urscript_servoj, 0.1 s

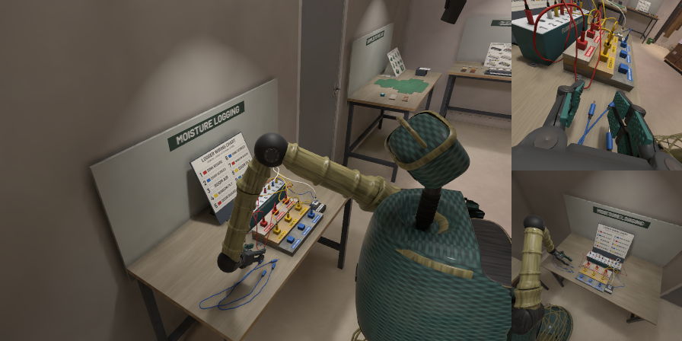R joints 122 -11 17 104 123 74 169, 629 -187 92, -17 -83 -53, -98 20 0, 52. Torso joints 732. Base. Camera 228 808 1166, 31 -80 -52, -94 -33 -5
servoj([2.1264, -0.1867, 0.2916, 1.8234, 2.1439, 1.2914, 2.9503])
rq_move(137)
set_torso([0.732])
set_base([0.000, 0.000, 0.0000])

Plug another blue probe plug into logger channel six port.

servoj([2.0442, -0.2142, 0.2740, 1.7412, 2.2030, 1.3822, 2.9803])
set_base([0.000, 0.000, 0.0004])
